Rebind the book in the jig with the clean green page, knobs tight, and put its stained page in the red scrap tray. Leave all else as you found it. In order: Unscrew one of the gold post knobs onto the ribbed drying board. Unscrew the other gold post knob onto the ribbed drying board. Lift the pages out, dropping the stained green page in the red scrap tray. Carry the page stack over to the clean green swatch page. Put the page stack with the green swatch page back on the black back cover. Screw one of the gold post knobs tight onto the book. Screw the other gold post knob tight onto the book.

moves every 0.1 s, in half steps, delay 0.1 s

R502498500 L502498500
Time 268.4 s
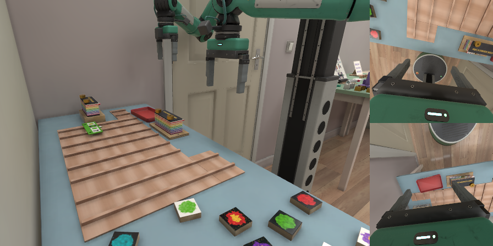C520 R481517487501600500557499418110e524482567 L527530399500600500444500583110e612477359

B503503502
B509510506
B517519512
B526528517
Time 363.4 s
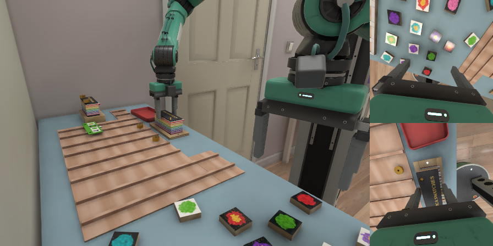C520 R484567442500600500583500556056e497460518 L542545319500600500428500570110e633492297

R503512499
R503506499
hold
R502498501
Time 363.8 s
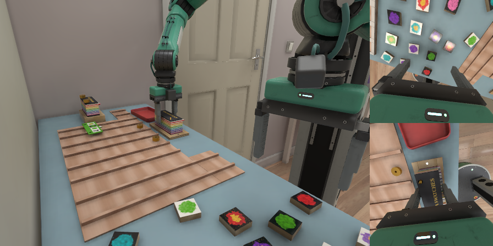C520 R484569441500600500583500556056e498462517 L542545319500600500428500570110e633492297

hold
hold
R502500501
hold
hold
R503498499
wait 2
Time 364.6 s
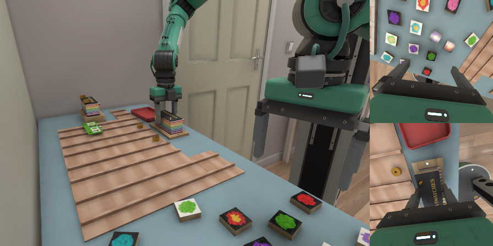C520 R484569441500600500583500556056e498462517 L542545319500600500428500570110e633492297

R502498501500500500489
hold
hold
hold
hold
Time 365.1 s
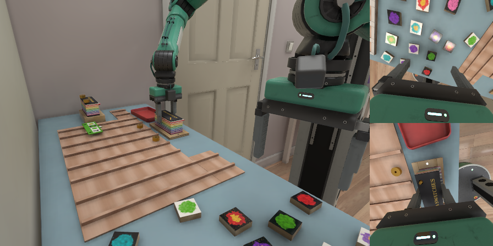C520 R484569441500600500583500556048e498462517 L542545319500600500428500570110e633492297

hold
R503494499
R503488499
R503484499
R504482502
R504478502
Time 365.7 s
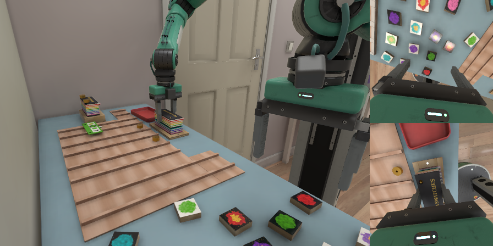C520 R484567441500600500583500556048e497460518 L542545319500600500428500570110e633492297

R502476501
R503474499
R503472499
R502472501
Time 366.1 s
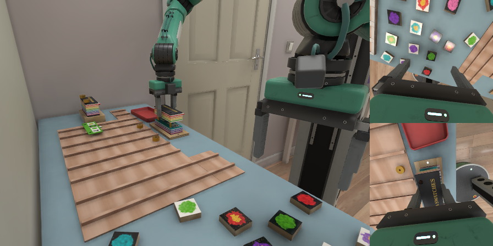C520 R484562441500600500583500556048e495455518 L542545319500600500428500570110e633492297

R502480501
hold
hold
hold
R504502500
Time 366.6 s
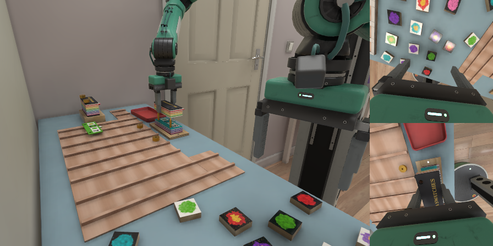C520 R484559441500600500583500556048e494454519 L542545319500600500428500570110e633492297

R504506500
R502508501
R502508501
R502508501
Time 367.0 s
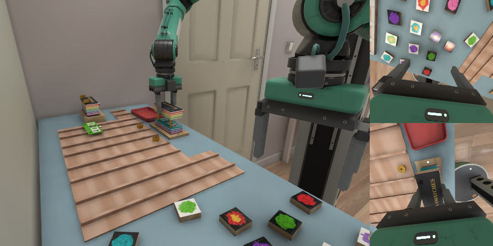C520 R484561441500600500583500556048e495455518 L542545319500600500428500570110e633492297

R502508501
R504508502
R504508500
R503508499
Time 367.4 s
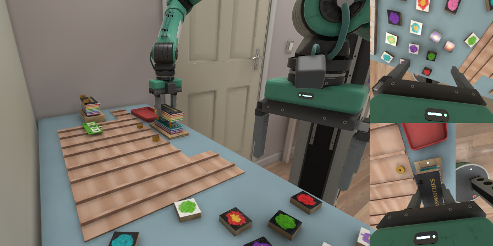C520 R484564441500600500583500556048e496457518 L542545319500600500428500570110e633492297

R502508501
R502506501
R503506499
R503508499
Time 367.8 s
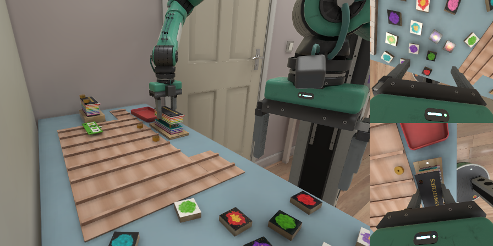C520 R484566441500600500583500556048e496459518 L542545319500600500428500570110e633492297

R502508501
R502508501
R503508499
R503508499
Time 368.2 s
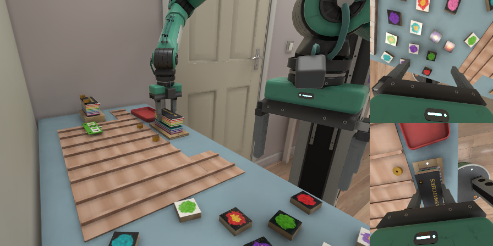C520 R484568441500600500583500556048e497461517 L542545319500600500428500570110e633492297

R502506501
hold
hold
hold
R503498499500500500510
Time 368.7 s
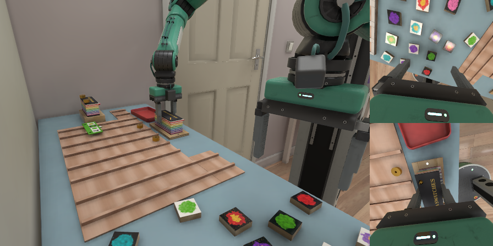C520 R484569441500600500583500556048e497462517 L542545319500600500428500570110e633492297

R503500499500500500506
hold
R504498502
R504496502
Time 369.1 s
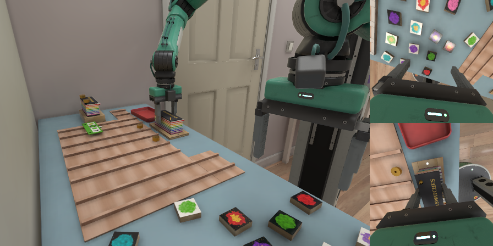C520 R484569441500600500583500556054e497462517 L542545319500600500428500570110e633492297

R502494501
hold
hold
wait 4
R502500501499500502491
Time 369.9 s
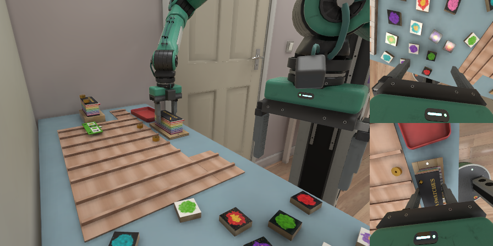C520 R484569441500600500583500556054e497461517 L542545319500600500428500570110e633492297

hold
R504498500
hold
hold
R502496501
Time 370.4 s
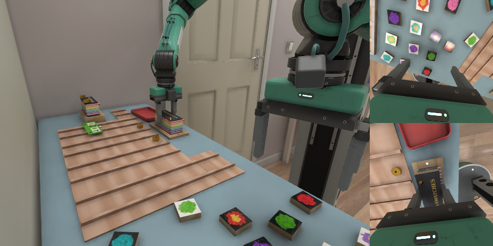C520 R484569441500600500583500556048e497461517 L542545319500600500428500570110e633492297

R502492501
R503486499
R503482499
R502478501
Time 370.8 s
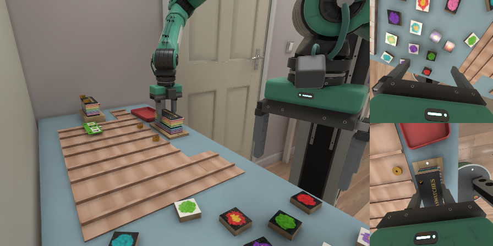C520 R484567441500600500583500556048e497460518 L542545319500600500428500570110e633492297

R502476501
R503476499
R503476499
R502472501
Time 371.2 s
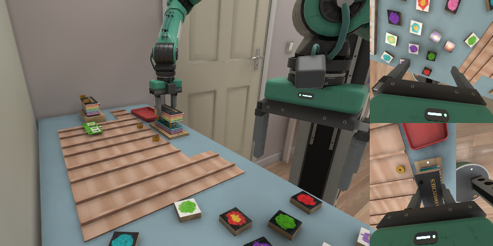C520 R484562441500600500583500556048e495456518 L542545319500600500428500570110e633492297

R504476502
R504488502
hold
hold
R503500499
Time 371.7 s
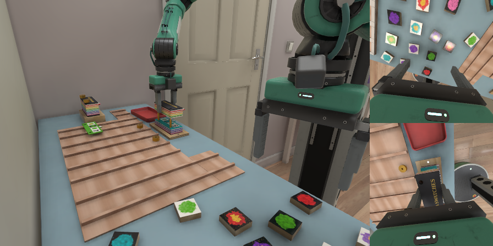C520 R484559441500600500583500556048e494453519 L542545319500600500428500570110e633492297

R503504499
R502508501
R502510501
R502510501
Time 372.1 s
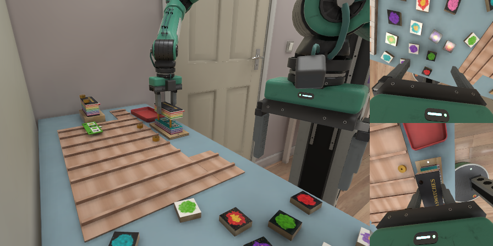C520 R484561441500600500583500556048e495455518 L542545319500600500428500570110e633492297

R502508501
R503508499
R503510499
R502510501
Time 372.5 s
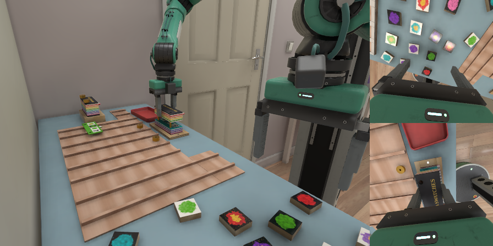C520 R484564441500600500583500556048e496457518 L542545319500600500428500570110e633492297

R502508501
R502508501
R503508499
R503508499
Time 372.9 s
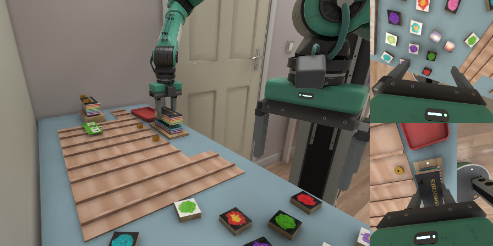C520 R484566441500600500583500556048e496459518 L542545319500600500428500570110e633492297

R502508501
R502510501
R503510499
R504506500
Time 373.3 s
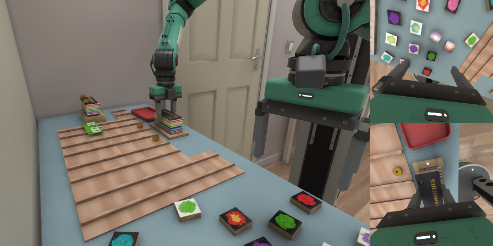C520 R483569441500600500583500556048e497461517 L542545319500600500428500570110e633492297

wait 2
R502498501
hold
R502498501500500500510
R502498501500500500506
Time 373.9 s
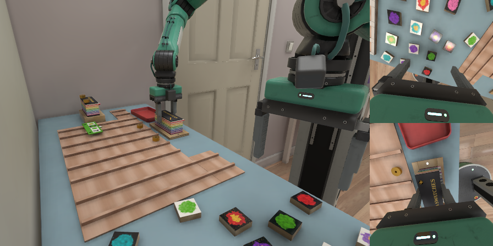C520 R484569441500600500583500556050e497461517 L542545319500600500428500570110e633492297

hold
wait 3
R503496499
hold
hold
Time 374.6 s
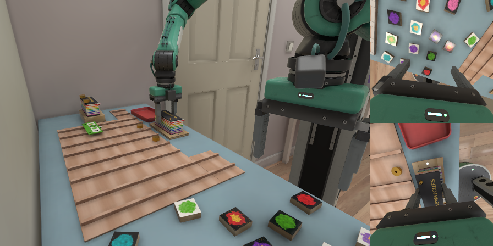C520 R484569441500600500583500556054e497461517 L542545319500600500428500570110e633492297

hold
R502498501500500500491
hold
hold
hold
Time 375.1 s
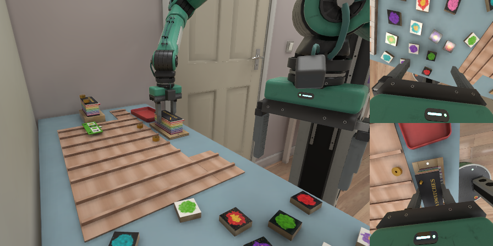C520 R483569441500600500583500556048e497461517 L542545319500600500428500570110e633492297

hold
R504496502
R504492500e504504502
R503486499
R503482499
R502478501
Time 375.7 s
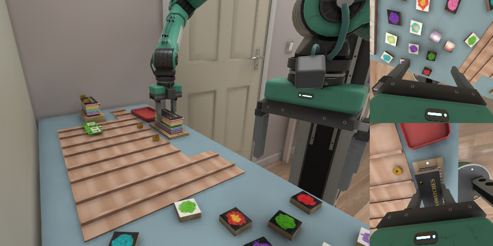C520 R484567441500600500583500556048e497460518 L542545320500600500428500570110e633493297

R502478501
R503476499
R503474499
R502472501
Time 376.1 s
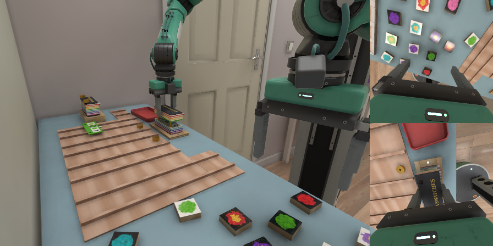C520 R483562441500600500583500556048e496456519 L542545319500600500428500570110e633493297

R504476502
hold
hold
R503498499
